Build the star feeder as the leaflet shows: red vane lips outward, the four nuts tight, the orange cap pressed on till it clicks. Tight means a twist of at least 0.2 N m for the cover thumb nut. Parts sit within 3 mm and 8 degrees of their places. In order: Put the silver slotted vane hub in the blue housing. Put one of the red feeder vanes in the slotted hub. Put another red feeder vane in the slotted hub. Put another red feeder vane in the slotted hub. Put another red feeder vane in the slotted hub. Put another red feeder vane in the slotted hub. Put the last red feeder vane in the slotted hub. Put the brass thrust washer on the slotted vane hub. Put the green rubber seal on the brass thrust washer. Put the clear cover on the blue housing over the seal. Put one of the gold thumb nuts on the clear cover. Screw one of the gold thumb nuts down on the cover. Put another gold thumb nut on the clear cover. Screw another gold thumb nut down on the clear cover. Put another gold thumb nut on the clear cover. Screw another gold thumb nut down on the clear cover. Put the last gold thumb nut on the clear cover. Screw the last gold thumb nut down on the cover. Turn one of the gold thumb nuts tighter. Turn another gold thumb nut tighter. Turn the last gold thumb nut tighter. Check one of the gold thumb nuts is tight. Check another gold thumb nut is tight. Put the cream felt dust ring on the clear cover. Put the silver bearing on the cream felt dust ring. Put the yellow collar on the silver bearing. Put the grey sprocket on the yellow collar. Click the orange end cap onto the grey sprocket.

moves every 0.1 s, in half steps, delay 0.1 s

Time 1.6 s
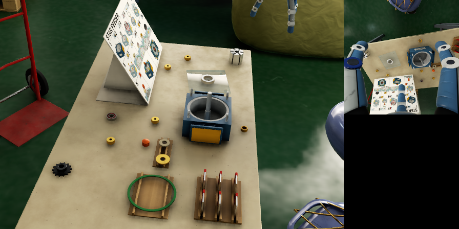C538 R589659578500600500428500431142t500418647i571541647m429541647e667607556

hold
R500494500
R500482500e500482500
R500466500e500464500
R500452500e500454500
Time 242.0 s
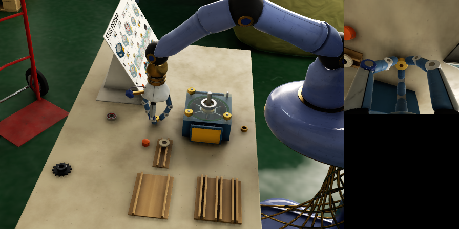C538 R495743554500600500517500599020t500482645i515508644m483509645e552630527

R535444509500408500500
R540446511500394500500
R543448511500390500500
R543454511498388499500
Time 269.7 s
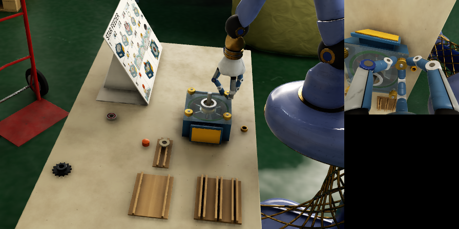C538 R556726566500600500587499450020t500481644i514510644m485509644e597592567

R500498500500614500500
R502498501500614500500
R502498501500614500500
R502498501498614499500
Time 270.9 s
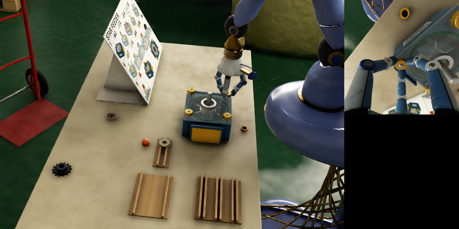C538 R556726567500600499400500490019t500481644i514510644m485509644e591591552

R504498498500614497500
R503498497498614499500e491502468
R503498497500614500500
R503498497501614498500
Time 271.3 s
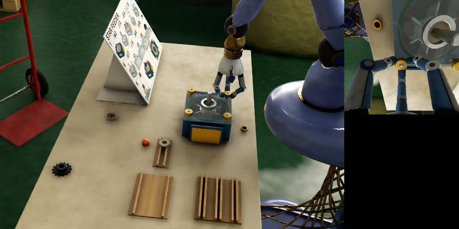C538 R556726567500600499426501567019t500481644i514510644m486509644e589591547

R503498497500614497500
R501498496500614500500i472476473m528481477
R501500496500614500500
R501500496500614500500
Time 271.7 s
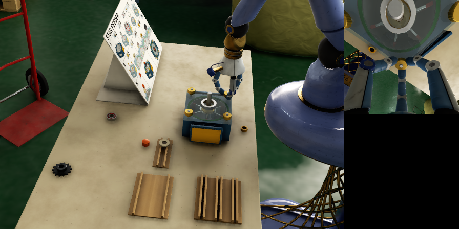C538 R556726567500600500500500600020t500481644i514510644m486509644e587592541

R501498496500614497500
R500500497500614497500
R498500496500614497500
R500500497500616500500
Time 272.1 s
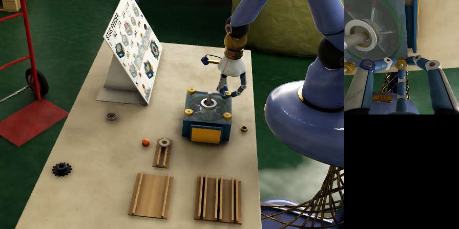C538 R556726567500600500574500567019t500481644i515509644m486509644e584594534

R498500499500616500500
R498500499500614497500
R498500499500614497500t500527483m527481478e479524450
R498500499501606498500i469481474m525477478
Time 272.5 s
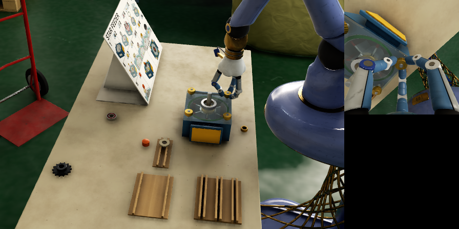C538 R556726567500600499599500489019t500481644i516506644m488511643e582597527

R498500499501568498500i467485474m522475478
Ri465488474m520474479
R500498503
R500498503500500500500i464489474m520473478
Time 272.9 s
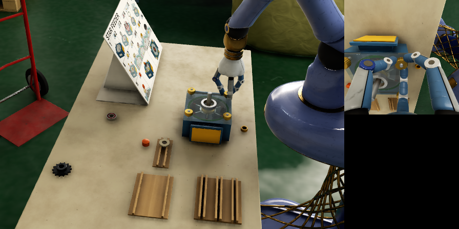C538 R556726567500600500581500442020t500481644i519502644m490512643e579600520

Rt500521488i472491482m519480483
Rt500507497i490496496m506492496
R500496500t500499500i501499500m501500500
R502478501498494499500t500499500i501499500m500501500
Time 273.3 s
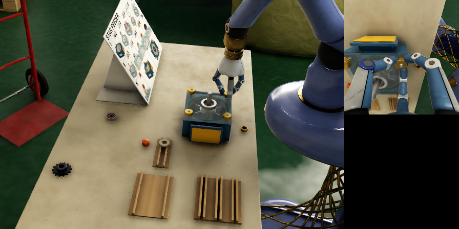C538 R556726567500600500581500441020t500481644i518504644m489512644e579600520

R500458503498484499500t500499499i501500499m499500499
R499456502500454500500
R498466499500424500500t500498501i502504501m495501501
R494472500500402500500t500497502i502507502m492501502
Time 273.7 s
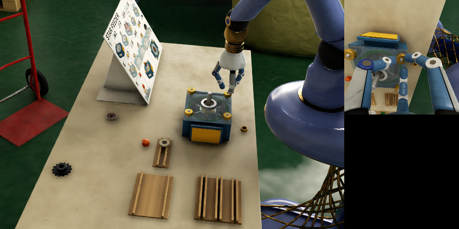C538 R556719567500600499589500454023t500479644i520503644m488513643e585596521

R489474501500394500500t500497502i502507502m492500503
R483482501500392500500t500497501i501505501m494500502
R477492502499390502500t500498501i501503501
R476500503499390502500i501502501
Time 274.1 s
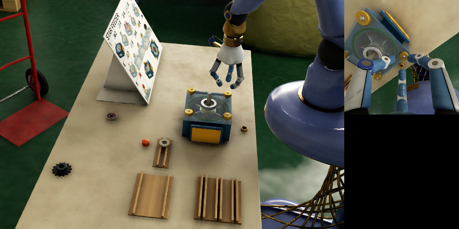C538 R554714567501600500596499527032t500476646i522511646m480513646e591591527

R477504502499390502500
R477506502500390503500
R479506503500390503500
R480504501499390502500
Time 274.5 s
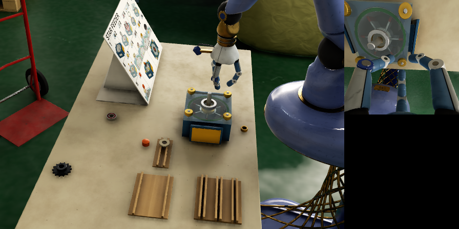C538 R548715567500600500538500593035t500474647i522512646m478513646e590591535

R479504500499390502500
R477504502499390502500
R479504503499392502500
R480502501500392500500
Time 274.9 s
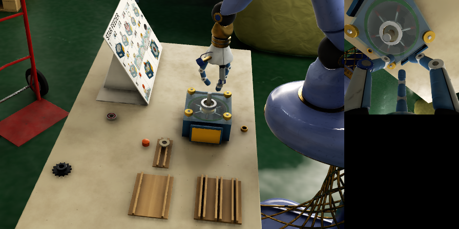C538 R544716567500600499469501595035t500474647i522512646m478513646e589591539

R480502501502390501500
R480502501499390502500
R479502503499390502500
R477502502499392502500
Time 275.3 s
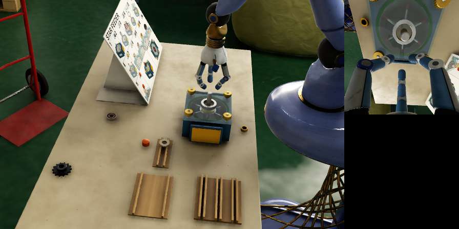C538 R539717568501600499406501535035t500474647i522512646m478513646e587592545

R477502502499390502500
R477502502500390500500
R476502503502390501500e490508518
R477502502499390502500e491508519
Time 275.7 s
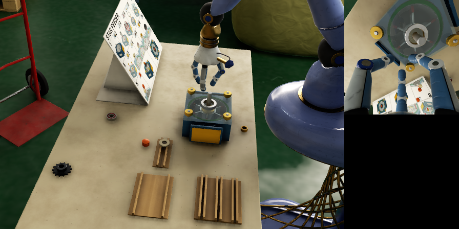C538 R535717568501600499406500466035t500474647i522512646m478513646e586594549

R476502503499390502500
R475504505500390500500
R473506503502392501500
R475510505499396502500
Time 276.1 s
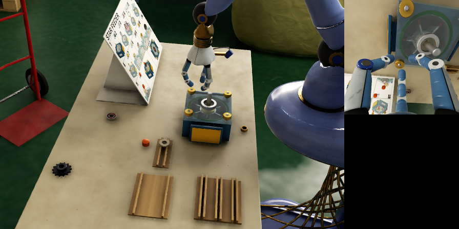C538 R530718569501600499459500409035t500474647i522512646m478513646e583596554

R478512504499406502500
R485514503500426500500
R492514501502448501500
R497508500500472503500
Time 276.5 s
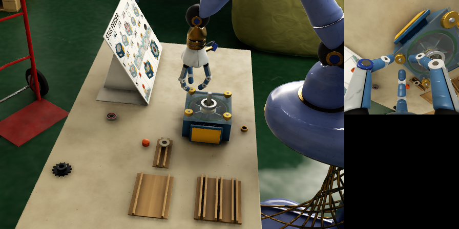C538 R525721570501600499525499403035t500474647i522512646m478513646e580599560

hold
hold
hold
R502502501
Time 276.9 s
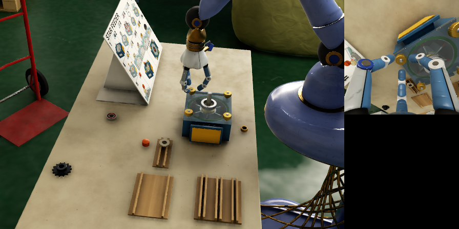C538 R525722570500600500537500407035t500474647i522512646m478513646e580599562

R503504503
R502508501
R500510500
R499512502
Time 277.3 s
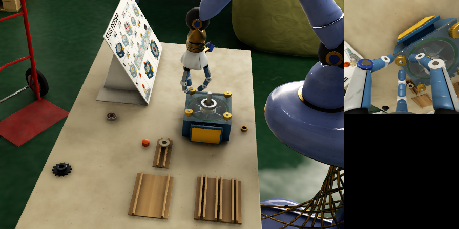C538 R525723570500600500537500407035t500474647i522512646m478513646e580600562

R499510502
R500510500
R501512498
R500512500
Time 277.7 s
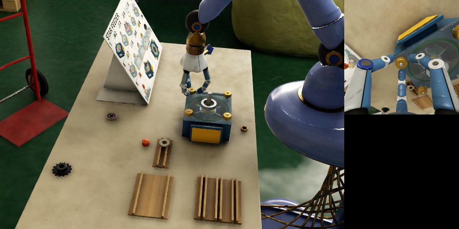C538 R525725570500600500537500407035t500474647i522512646m478513646e578601562

R500512500
R500500500m499500500
Ri500501501m499500501
hold
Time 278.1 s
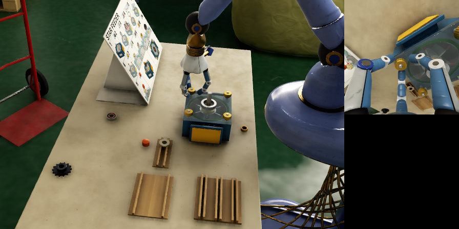C538 R525726570500600500537499407035t500474647i523512646m478513646e578602563

hold
R500500500
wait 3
R500498500t500502500i498499500m502499500
Rt500508500i493496500m507496500
Rt500512500i489494500m511494500
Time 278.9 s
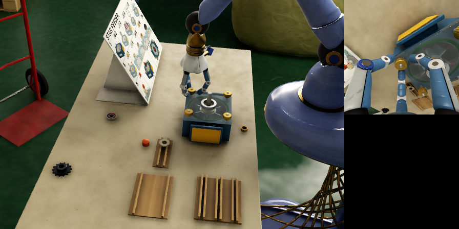C538 R525726570500600500537500407033t500475647i521512647m479513647e578601563

Rt500507497i491495496m510494496
Rt500517490i480488486m521487486
Rt500528482i468481473m533480472
Rt500531480i466480470m536479468
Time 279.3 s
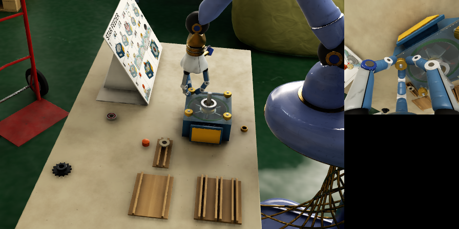C538 R525726570500600500537500407020t500481646i515509645m484509646e578601563

Ri467480471m535479469
Ri467481472m534478470
Rt500525485i472483478m528479476
Rt500521489i477486484m523481482
hold
Rm523481482
R500496500
R502494501
hold
Rt500523487i475485482m524480480
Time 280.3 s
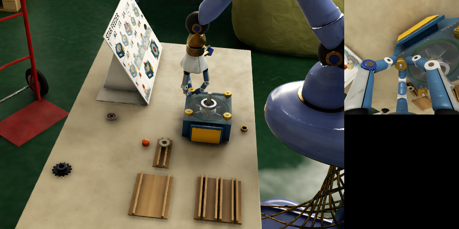C538 R525726570500600500537500407020t500481646i514509645m485511646e578601563

Rt500526484i472483478m528478476
Rt500529482i469481475m531476472
R500494500501520498500t500530481i468481473m532475470
R500494500501560498500
R500494500500590500500
R502494501500602500500
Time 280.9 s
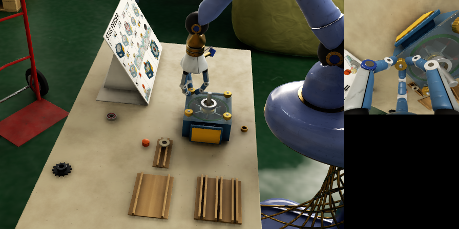C538 R525726570501600500519500402019t500481646i514508645m486510645e577601561

R502494501498606499500
R502494501498606499500i469480473m531474470
R502494501500606500500
R503494500500606500500
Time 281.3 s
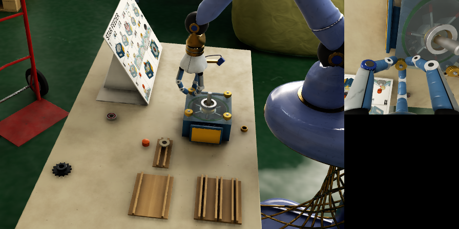C538 R525726570501600499446500416019t500481645i514509645m485511645e576601555

R503494500498598499500
R504494501498580499500e494500471
R504494501501568498500
R506494500501562498500
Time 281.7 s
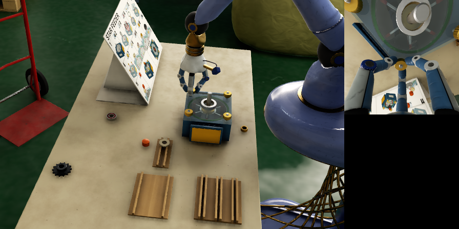C538 R525726570500600499403500475019t500481645i514508645m485510645e574602548

R504494498498562499500
R504496498498562499500
R504496498500562500500
R505494497500562500500t500530480i467483473m531475470
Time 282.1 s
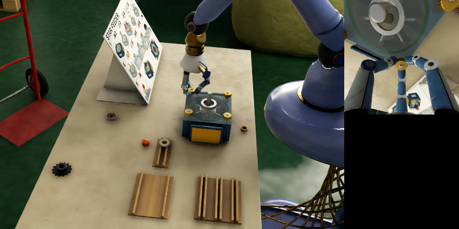C538 R525726570500600499401500515019t500482645i515507645m485509645e573602546

R505494497498562499500
R505496497498562499500
R504496495498562499500
R504496495498564499500t500529481i464485472m530473470
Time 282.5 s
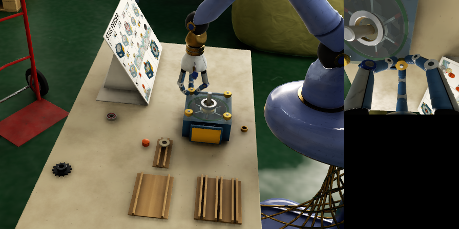C538 R525726570500600499417500556019t500482645i517506645m486510645e572603542

R503496497500556500500
R501494496500538500500i463488472m527470470
R501494496500526500500
R502500501500496500500i462490473m526468470
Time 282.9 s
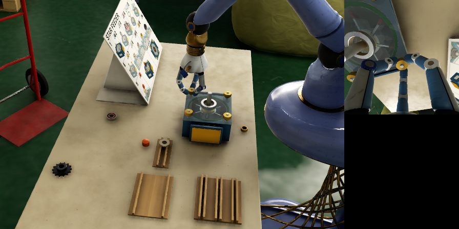C538 R525726570499600499444500583019t500482645i518504645m488513645e571603539

hold
R504498501i464492474m526467469
hold
Rt501529481i464493474m527466469
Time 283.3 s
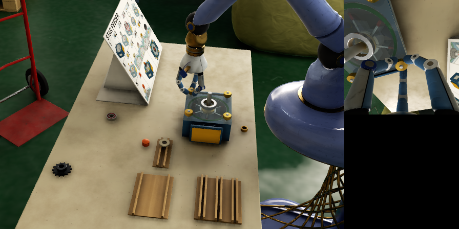C538 R525726570499600499443500582019t500482645i516504645m486512645e571603539

R504498501500502500500
R504498501500512500500
R504498501500522500500t501529481i463494475m527465469
R504498501500518500500
hold
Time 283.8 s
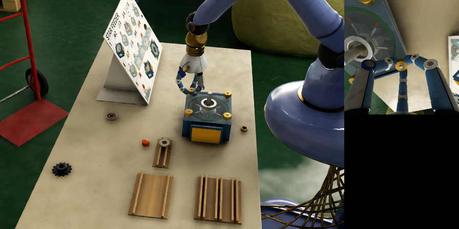C538 R525726570499600500449500586019t500482645i516504645m487513645e571603538

Rt501529481i463496475m526464468
R504498501498502499500
Rt501529481i463497475m525463468
hold
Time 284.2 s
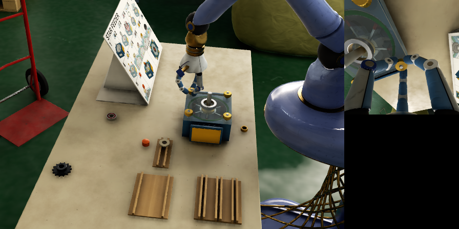C538 R525726570499600499453500588019t500482645i515504645m486512645e571604538

R502500501500500500500
Rt501529481i463498476m525462468
hold
hold
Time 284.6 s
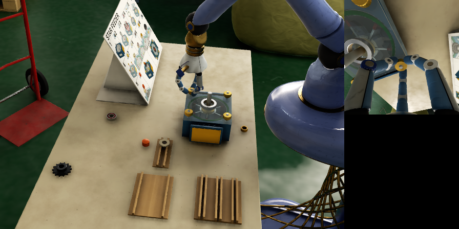C538 R524726570499600499452500588019t500482645i515505644m486512645e571604538

Rt501525485i467494478m527467470
Rt500511495i487496494m513484491
Rt500499500i500499500m501500500
R503500500i501501500m499501500
Rt500499500i500502500m498500500
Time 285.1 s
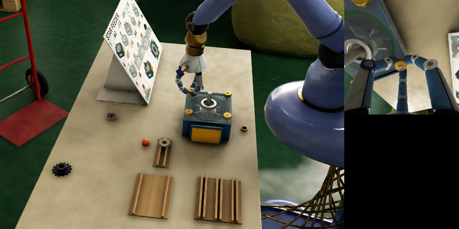C538 R524726570499600499452500588022t500480645i517504645m486513645e571604538

Ri500502500m497500500
Rt500498500i501503500m497500500
Rt500498499i501503499
hold
Rt500501500
R500496500t500501500i500499500
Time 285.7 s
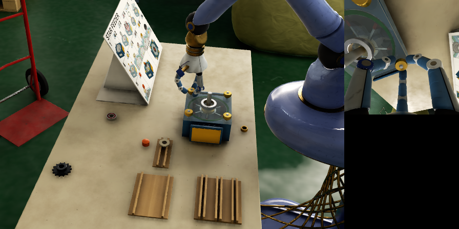C538 R525726570499600499453500588028t500478645i519508644m482514646e571604538

R501476498500496500500t500499501i502502501m498500500
R504450495500486500500t500497502i503504502m497499501
R504436471500456500500m497499501
R499436443501420498500t500498501i502503501m497499501
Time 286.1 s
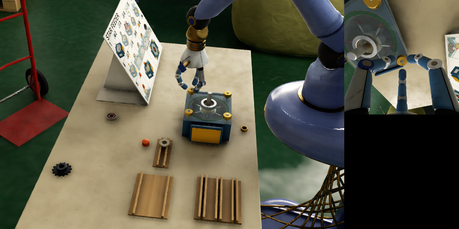C538 R525719569499600499446500584031t500476646i521511646m480513646e574601538

R494460421503398500500t500499500
R491490410503388500500t500499500m499500500
R491516410501390498500
R491528413498396499500
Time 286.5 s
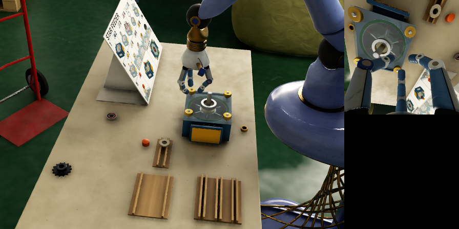C538 R524713553499600500403499525035t500475647i522512646m478513647e582595535

R494536431498418499500
R497540455500442500500
R500530476500468500500
R499512492497488500500
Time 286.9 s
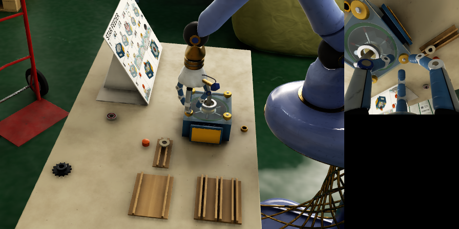C538 R522721540500600501404501471035t500474647i522512646m478513647e578598534

R500500500
hold
hold
hold
R500500500
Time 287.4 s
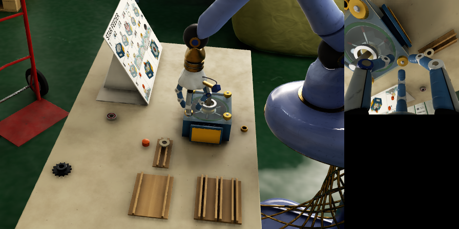C538 R522722539500600499405500469035t500474647i522512646m478513647e577599534

R500502500
hold
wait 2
R499500502
R497502500503500500500
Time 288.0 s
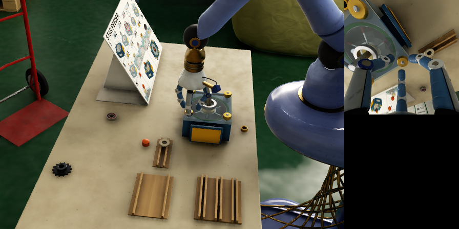C538 R522722539500600499405500469035t500474647i522512646m478513647e577599534

R497506500
R497508500
R499510502
R500512500
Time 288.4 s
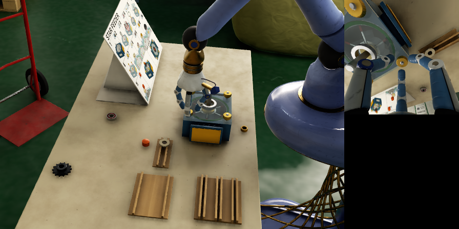C538 R522723540500600501405501469035t500474647i522512646m478513647e576600533

R500512500
R500512500
R500510500
R502510501
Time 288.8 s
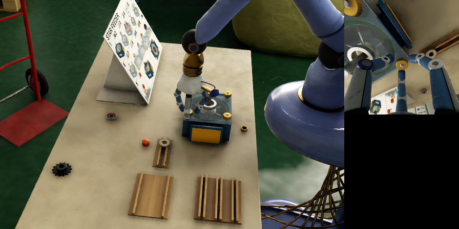C538 R522726539500600501405501469035t500474647i522512646m478513647e575601533

R502512501
R500498500
Rt500498501
hold
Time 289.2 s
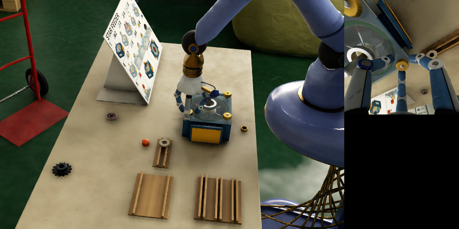C538 R522726539501600501405501469035t500475646i522512646m477513647e574601533

hold
R500500500
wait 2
R500498500
Rt500505500i496498500m504497500
Rt500511500i491495500m509495500
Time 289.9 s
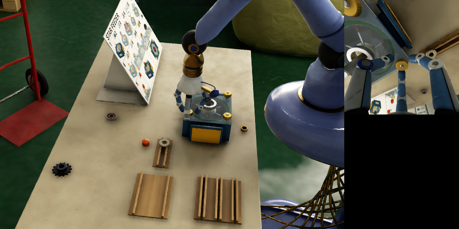C538 R522726539500600501405501469035t500474647i522512646m478513647e574601533

Rt500512500i490494500m510494500
Rt500507497i491495496m509495496
Rt500516490i478488485m523487485
Rt500525483i468482474m533481473
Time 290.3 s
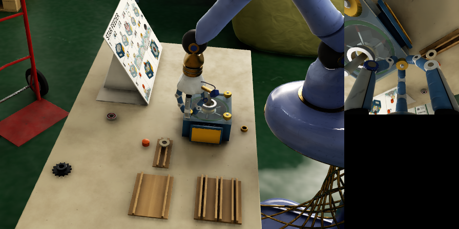C538 R522726539500600501405500469022t500482647i517509647m483510647e574601533

Rt500520488i473486481m527484480
Rt500523486i470484478m530482477
Rt500525484i467483473m532480473
Rt500528481i464481469m535479469
hold
Rt500527482
hold
R501494498
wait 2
R503494500500528500500
R501494498500554500500
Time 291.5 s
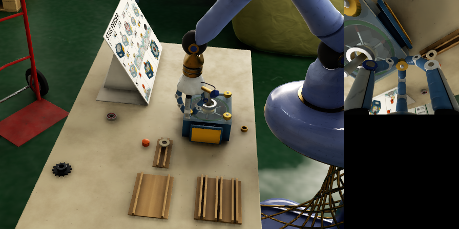C538 R522726539500600501404500471019t500484645i516508646m484510646e574601533

R501494498500566500500
R501494498500568500500i463484469m533476469
R500496500500568500500i462486470m532473469
R500494500500566500500t500526483i462489470m530470469
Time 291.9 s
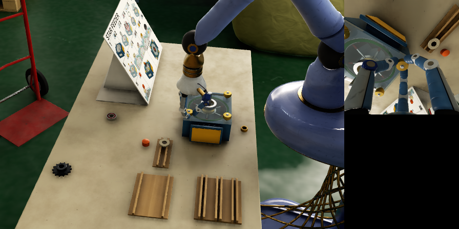C538 R522726539501600500401500512019t500484644i517504645m487515645e574601530

R500494500500560500500i461491471m529468469
R500494500502556501500i459494471
R500494500502554501500m528467469
R500494500500552500500
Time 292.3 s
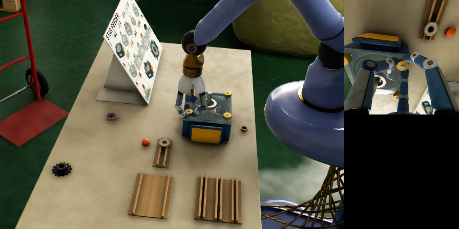C538 R522726539501600501415500553019t500485644i518501645m488515645e574602526

R500494500500538500500t501525484i458496471m527465468
R500496500500526500500
R500500500500498500500t501525484i458498471m527464467
R502498501
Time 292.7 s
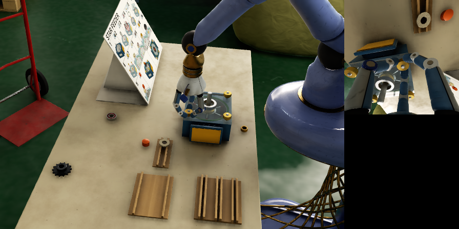C538 R522726539501600501434500575019t500485644i518501644m488515645e574603524

Rt501525484i457499471m526464468
Rt501525484i457500471
Rt501525484m527465468
Rt501520488i461495474m525470474
